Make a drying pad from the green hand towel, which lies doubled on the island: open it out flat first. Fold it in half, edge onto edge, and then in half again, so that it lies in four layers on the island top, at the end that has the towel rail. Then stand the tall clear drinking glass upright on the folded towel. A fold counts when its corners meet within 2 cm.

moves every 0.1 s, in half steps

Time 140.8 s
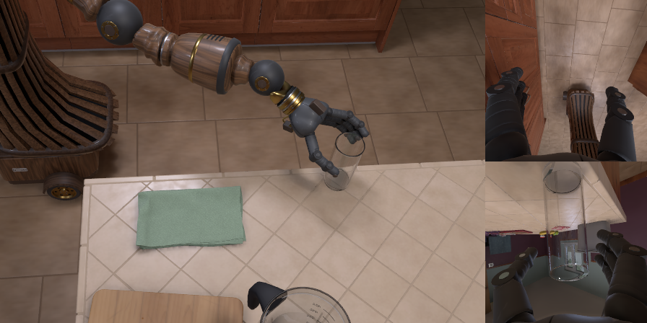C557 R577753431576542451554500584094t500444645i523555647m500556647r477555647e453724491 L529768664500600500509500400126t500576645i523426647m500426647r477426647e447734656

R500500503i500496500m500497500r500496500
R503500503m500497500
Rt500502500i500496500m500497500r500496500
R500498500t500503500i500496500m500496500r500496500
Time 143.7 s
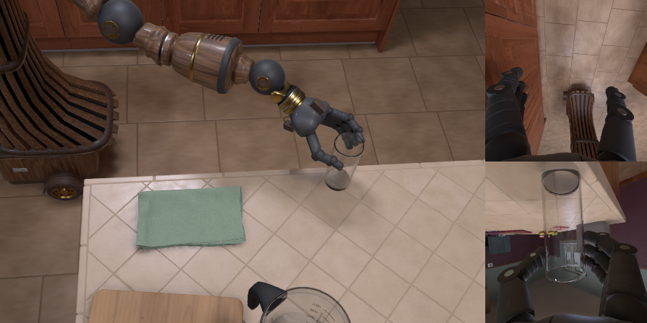C557 R578753432576542451554500584056t500461645i523535647m500535646r477532647e453724491 L529768664500600500510500400126t500576645i523426647m500426647r477426647e446734656

L500498497
R494498497
hold
hold
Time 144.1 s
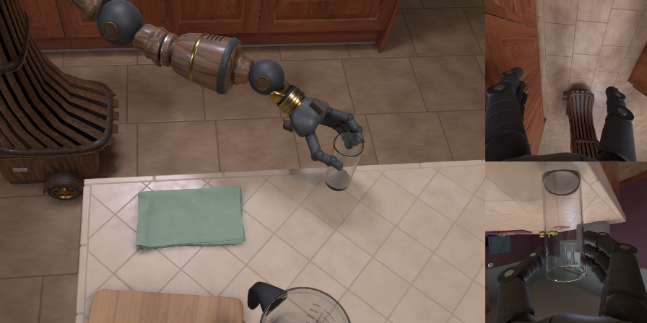C557 R577753432576542451554500584056t500461645i523535647m500535646r477532646e453724491 L529768664500600500510500400126t500576645i523426647m500426647r477426647e447734656

hold
R499474501
R497452500
R486438495501504499500
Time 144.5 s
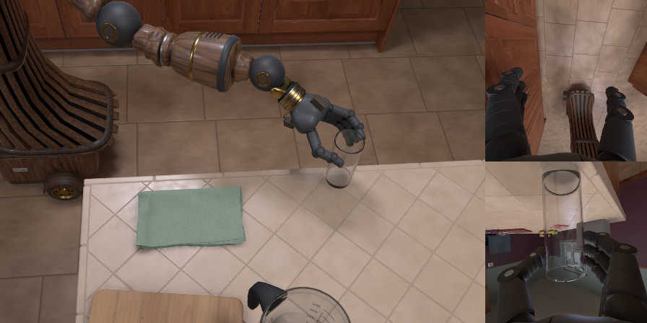C557 R577749431576543451554500584056t500461645i523535647m500535646r477532646e452725490 L529768664500600500509500400126t500576645i523426647m500426647r477426647e447734656

R467444489500510500500
R440460483500520500500
R418478474501528501500
R411494470500530500500 L500500500
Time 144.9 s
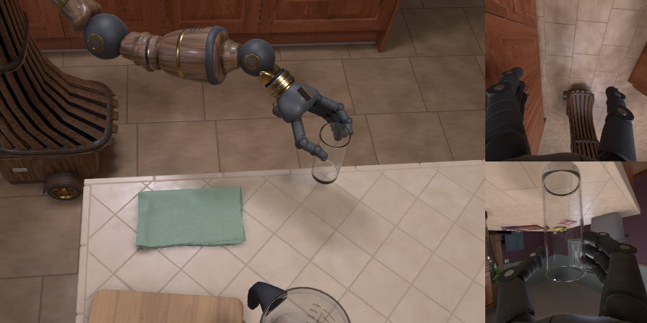C557 R565741428569544442565500576056t500461645i523535647m500535646r477532646e444731485 L528768664500600500510500400126t500576645i523426647m500426647r477426647e446733656

R410498465499530499500 L501500499
R409500466500532500500
R408496468500532500500
R409496469500532500500 L497498503
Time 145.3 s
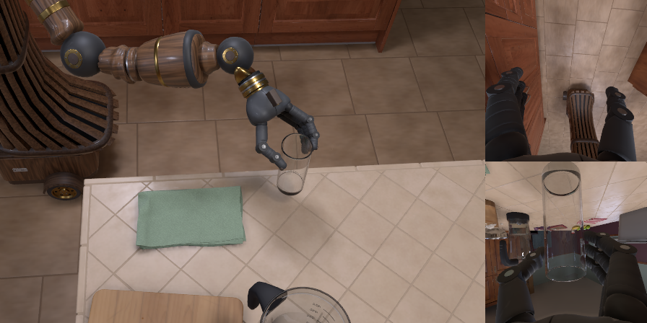C557 R545741420554543428581500559056t500461645i523535647m500535646r477532646e432736477 L529768664500600500509500400126t500576645i523426647m500426647r477426647e447733656

R409496469500532500500 L497498503
R409498469499532501500
R409500469499532501500 L499500501
R409498466500532500500
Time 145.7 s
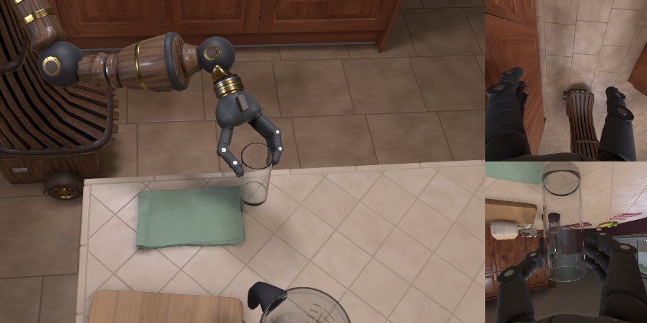C557 R525741413535543417592500539056t500461645i523535647m500535646r477532646e422736469 L529768664500600500509500400126t500576645i523426647m500426647r477426647e447734656

R409498466500532500500
R409498466500532500500
R411500468500532500500
R421504471499528501500
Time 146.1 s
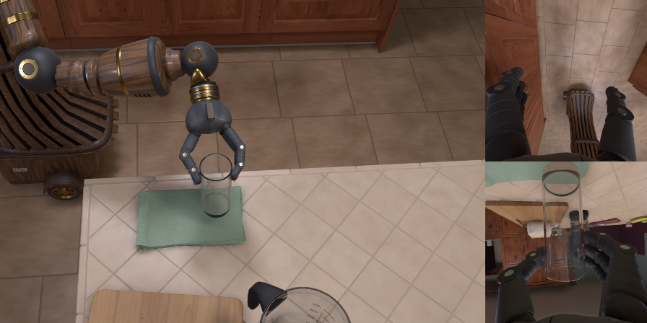C557 R506741406515543411599499517056t500461645i523535647m500535646r477532646e412732461 L529768664500600500509500400126t500576645i523426647m500426647r477426647e447734656

R438512476499522501500
R464524486497514500500
R486532495
R494524500500502500500
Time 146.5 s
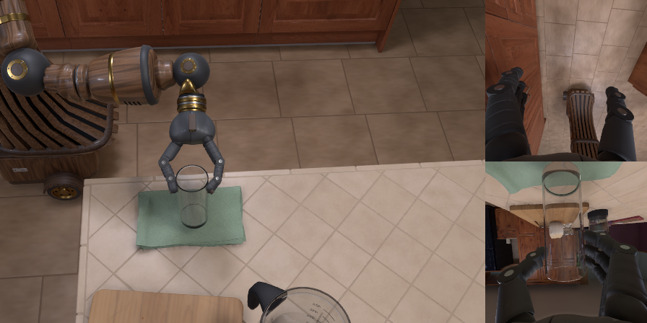C557 R497746402506542409600500506056t500461645i523535647m500535646r477532646e408731459 L529768664500600500509500400126t500576645i523426647m500426647r477426647e447734656

hold
R499498501
hold
hold
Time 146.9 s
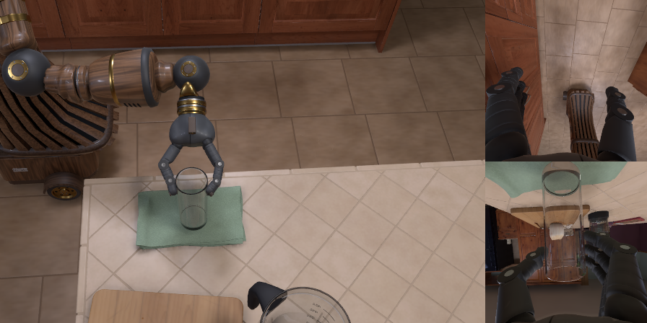C557 R496748402505542409600500506056t500461645i523535647m500535646r477532646e408732459 L529768664500600500509500400126t500576645i523426647m500426647r477426647e447734656

R500502500
R497506500
R499508501 L497498500
R502508504 L499500501
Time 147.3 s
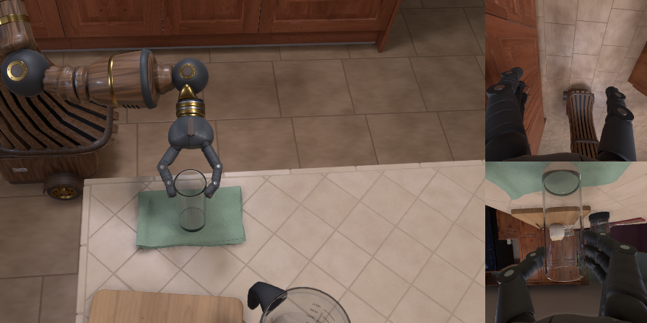C557 R496749402505542409600500506056t500461645i523535647m500535646r477532646e407732460 L528768664500600500509500400126t500576645i523426647m500426647r477426647e447734656

R503508503 L500500503
R501508501
R499508501
R497508500
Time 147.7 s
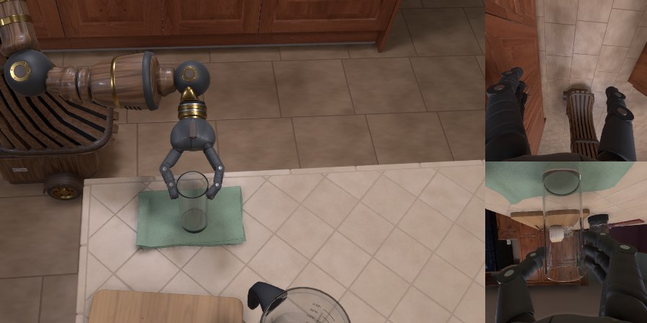C557 R497752402505542409600500506056t500461645i523535647m500535646r477532646e408734461 L529768664500600500510500400126t500576645i523426647m500426647r477426647e447734656

R497510500
R496510499
R497510500
R499496501
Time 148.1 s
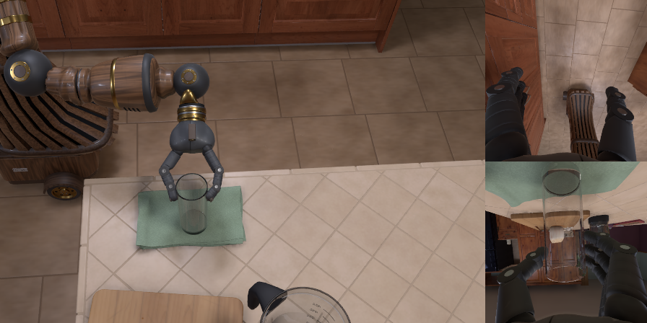C557 R496753402506541409600500506056t500461645i523535647m500535646r477532646e408735461 L529768664500600500510500400126t500576645i523426647m500426647r477426647e447734656

hold
hold
R500500500
hold
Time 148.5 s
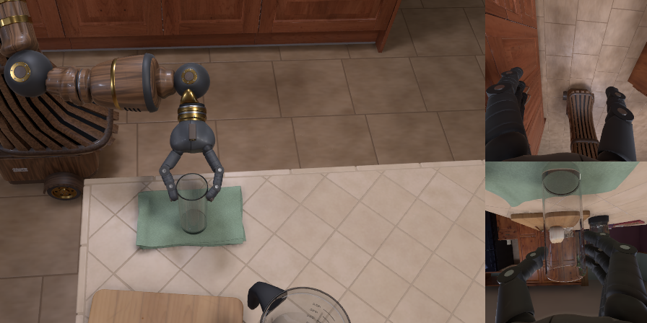C557 R497753402505542409600500506056t500461645i523535647m500535646r477532646e408734461 L529768664500600500509500400126t500576645i523426647m500426647r477426647e447734656

R499498501
Rt500511499i500494499m500494500r500495500
R496498499t500502500i500499500m500499500r500499500
Rt500499500i500501500m500501500r500501500
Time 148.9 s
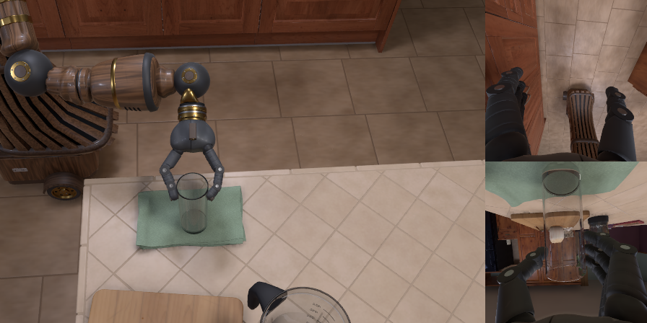C557 R496753402506542409600500506057t500460645i523536647m500535647r477533647e408734461 L528768664500600500510500400126t500576645i523426647m500426647r477426647e446734656

Rt500498500i500502500m500502500r500502500 L500500500
Rt500497500i500504500m500503500r500503500 L503500500
Rt500494500i500507500m500507500r500509500
Rt500486500i500515500m500515500r500518500 L500498500
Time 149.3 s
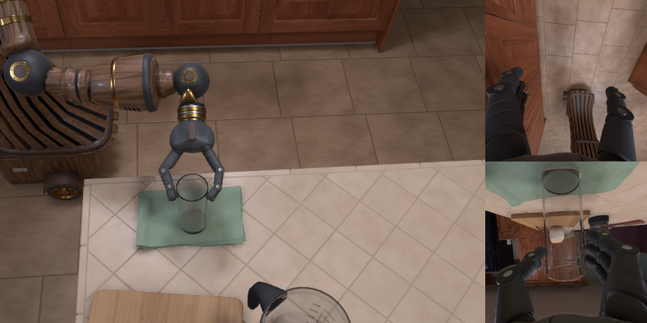C557 R496753402505542409600500506064t500457645i523540647m500539647r477537647e408734461 L529768664500600500509500400126t500576645i523426647m500426647r477426647e447733656

Rt500483500i500518500m500519500r500521500
Rt500487500
R501500501r500508499 L497500503
hold
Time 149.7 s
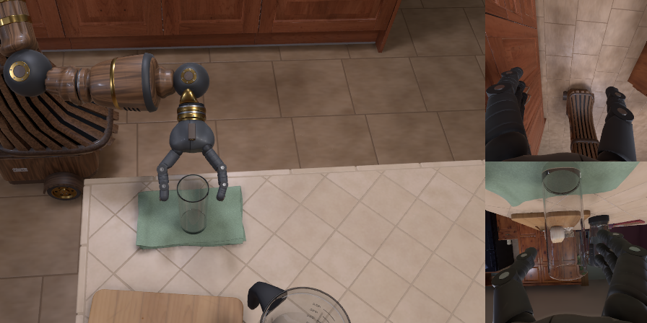C557 R496753402505542409600500506097t500442645i523557647m500557647r477557647e408734461 L529768664500600500509500400126t500576645i523426647m500426647r477426647e447733656

hold
Ri500501500
L499498499
R499496507
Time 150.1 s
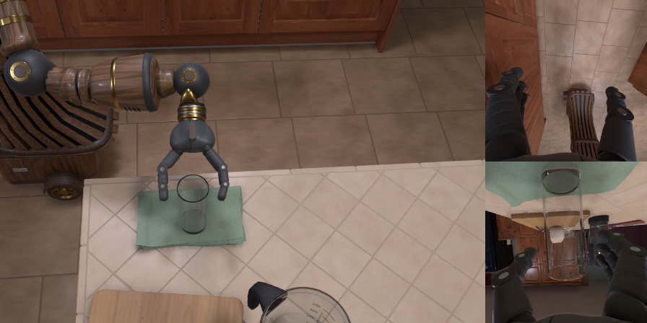C557 R496753402505542409600500506099t500441645i523558647m500557647r477558646e408734461 L528768664500600500509500400126t500576645i523426647m500426647r477426647e446734656

R497484524
R496474540
R498468544
R500464548
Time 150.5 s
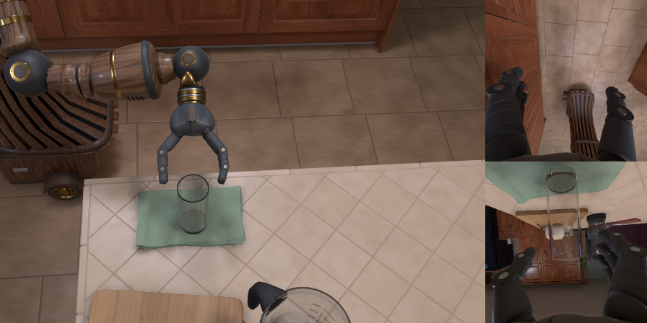C557 R496747411506542409600500506099t500440645i523558647m500557647r477558646e408735461 L529768664500600500509500400126t500576645i523426647m500426647r477426647e447734656

R501456555500498500500
R503450562500496500500
R505444566497496500500 L499498501
R509446565 L500500503
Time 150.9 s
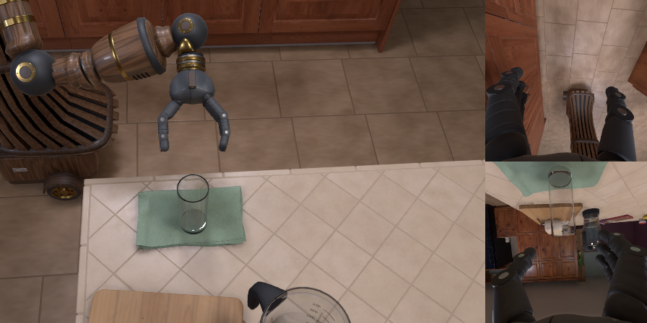C557 R496736424508541409600500509099t500440645i523558647m500557647r477558646e410737464 L528768664500600500509500400126t500576645i523426647m500426647r477426647e446734656

R508456553499498501500
R505470537500498500500
R499486516
L499498499
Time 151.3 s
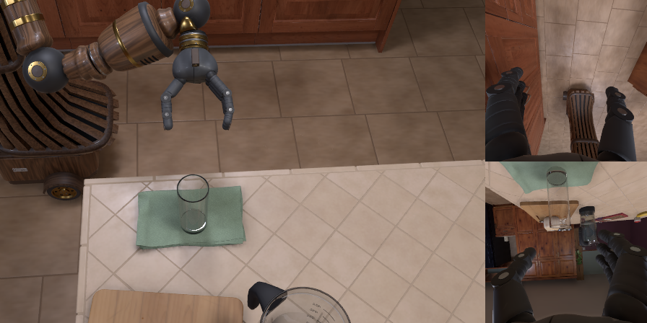C557 R498731431509541409600500510099t500440645i523558647m500558647r477558646e414739468 L528768664500600500510500400126t500576645i523426647m500426647r477426647e446734656

hold
L501500499
hold
hold
hold
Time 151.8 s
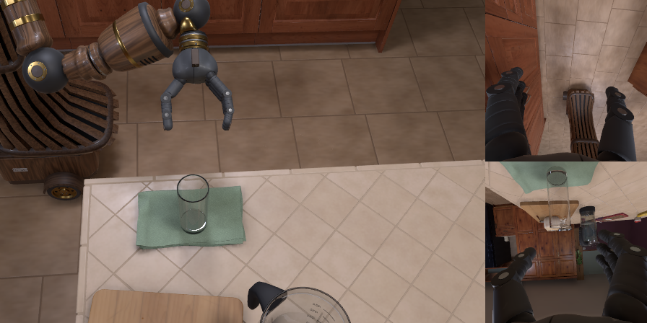C557 R498731431509541409600500510099t500440645i523558647m500558647r477558646e414739468 L529768664500600500510500400126t500576645i523426647m500426647r477426647e447734656

hold
hold
R500500500
L496498502
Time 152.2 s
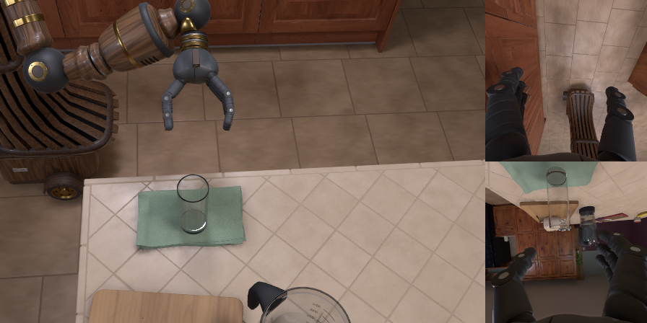C557 R498731431509541409600500510099t500440645i523558647m500558647r477558646e414739468 L529769664500600500510500400126t500576645i523426647m500426647r477426647e446734656

L497496500
L501498499
L503500497
hold
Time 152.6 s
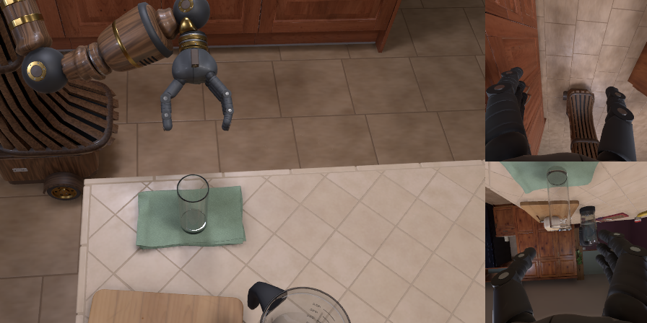C557 R498731431509541409600500510099t500440645i523558647m500558647r477558646e414739468 L528768664500600500509500400126t500576645i523426647m500426647r477426647e446733656

L500500500
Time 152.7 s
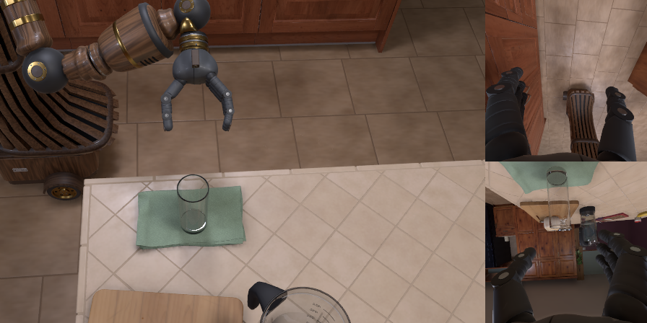C557 R498731431509541409600500510099t500440645i523558647m500558647r477558646e414739468 L529768664500600500509500400126t500576645i523426647m500426647r477426647e446733656

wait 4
R500498503
hold
hold
L497498500
R499500499
R501500501
hold
hold
hold
R499500499
L499498499
done
